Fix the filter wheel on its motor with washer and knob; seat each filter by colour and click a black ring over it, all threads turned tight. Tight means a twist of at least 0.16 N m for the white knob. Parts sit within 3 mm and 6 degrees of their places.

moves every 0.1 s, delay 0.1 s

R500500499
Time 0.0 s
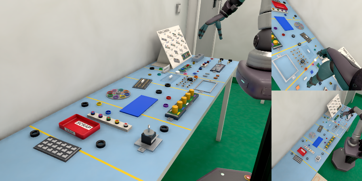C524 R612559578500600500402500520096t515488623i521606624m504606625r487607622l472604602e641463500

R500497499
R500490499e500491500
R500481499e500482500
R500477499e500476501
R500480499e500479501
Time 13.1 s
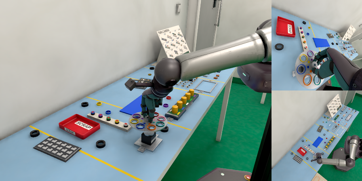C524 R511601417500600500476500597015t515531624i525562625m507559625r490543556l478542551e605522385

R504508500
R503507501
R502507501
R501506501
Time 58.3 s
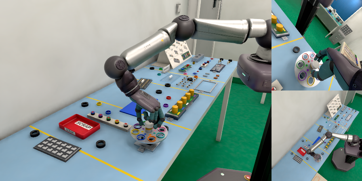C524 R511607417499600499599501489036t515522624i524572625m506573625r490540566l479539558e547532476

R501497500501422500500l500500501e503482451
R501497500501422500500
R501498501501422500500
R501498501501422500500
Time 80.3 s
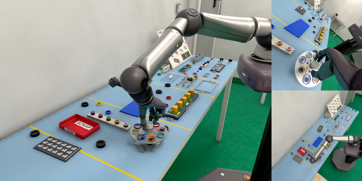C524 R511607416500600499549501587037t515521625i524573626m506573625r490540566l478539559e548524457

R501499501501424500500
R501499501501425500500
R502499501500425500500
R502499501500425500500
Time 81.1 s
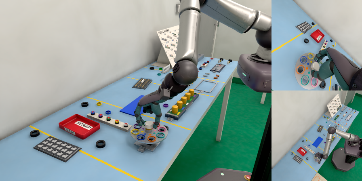C524 R511607417500600500406500535037t515521625i524573626m506573625r490540566l478539559e554502475

R503498501499427500500
R502499501499431500500
R501499501499441500500
R500499501498455500500
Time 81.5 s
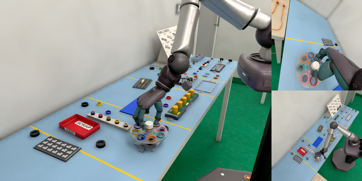C524 R512608417501600502411502455037t515521625i524573626m506573625r490540566l478539559e560496490

R498498500498466501500
R497496500498473501500e512469437
R497495500498475501500e509478441
R499496500499474500500
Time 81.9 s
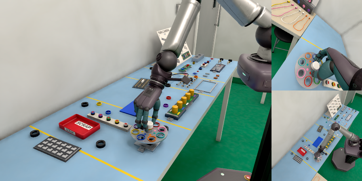C524 R511608417500600500436500423037t515521625i524573626m506573625r490540566l478539559e564485478

R500497500499463500500
R501499500500448500500
R502500501500435500500
R503500502501428500500e478536479
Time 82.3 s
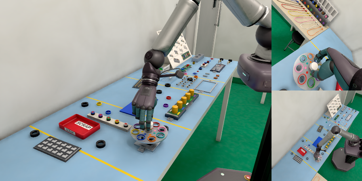C524 R511607416499600499477499403037t515521625i524573626m506573625r490540566l478539559e564484466

R503500502501425499500
R503500502501425499500
R502500502501432499500
R501499502500443499500
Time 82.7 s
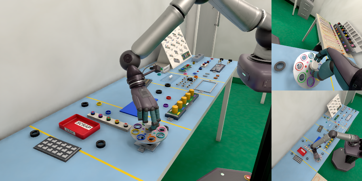C524 R511607416499600500557500418037t515521625i524573626m506573625r490540566l478539559e557496459

R501499500500461499500
hold
R502499500500492500500
hold
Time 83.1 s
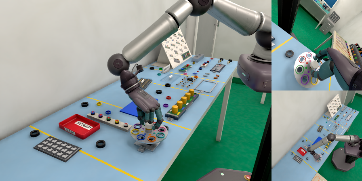C524 R511607416500600500586500449037t515521625i524573626m506573625r490540566l478539559e553506453

hold
R501499500
Rt500506500i500494500m500495500
hold
Ri500494500m500495500
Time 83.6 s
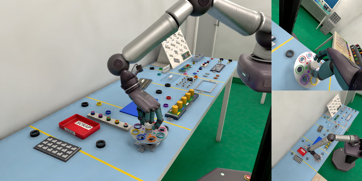C524 R511607416500600500587500450031t515524625i524570626m506570625r490540566l478539559e553506453

Rt500505500i500494500m500495500
Rt500500499i500498500m500495500
Rm500495500
Rt500503499i499496499m500499500
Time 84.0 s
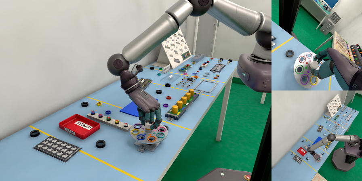C524 R511607416500600500587500450025t515525625i524566626m506565626r490540566l478539559e553506453

Rt501518496i498489497m500494497r500500499l501500499
Rt503528491i498484495m499489495r500500497l501500497
Rt503527491
R501499501500507500500r500500497l501500497e501497500
R501499501500529500500r500500497l501501498
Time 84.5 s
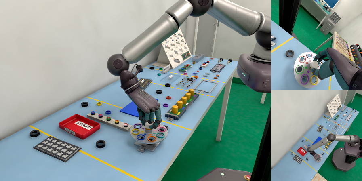C524 R511607416500600500587500450021t514528624i525565626m506563625r490540563l479539557e553506453

R501499501500553500500l501501498
R501499501499569500500r500500497l500500498e516458528
R502499500499575500500t505527490i496483494m500490495l500500498
R502499500500577500500t505531488i496482493m500489494r500501497l500500498
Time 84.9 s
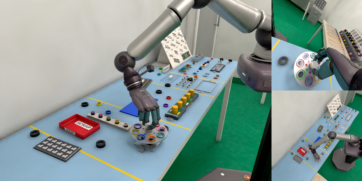C524 R511607417500600500555500417020t514528624i525565626m505562625r490540560l479540554e556498458

R502499500500575500500t506535486i496481493m500488494l500501498
R502499500500565500500t506535485i497481493r500501498e519471517
R502499500500555501500t507536485r500501498l500501499
R502499499500548501500l500501499
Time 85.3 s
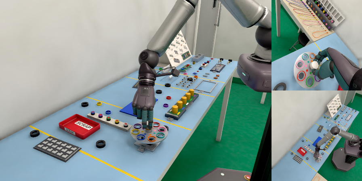C524 R511607417500600500475500403020t513528624i524564625m506561624r490541557l479540552e563485465

R503500499500541500500
R503500499500534499500r499502499e490528571
R503499499500528499500
R502499498500525500500
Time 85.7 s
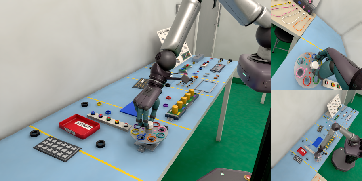C524 R511607417500600500431500427020t512528624i525564625m506562624r490542556l478541551e564486480

R501498498499525501500
R501498498499525501500
R501499498499535501500t510535485i496481493m500487494
R501499497500551500500e487510473
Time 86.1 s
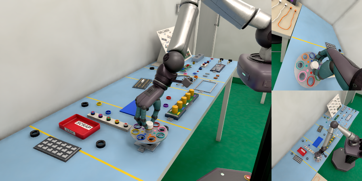C524 R511607417500600500413501450020t512529624i525564625m506562624r490543556l478542551e561495492

R501499497500566501500
R501499497500574501500
R500499497500576501500
R500499497500577501500
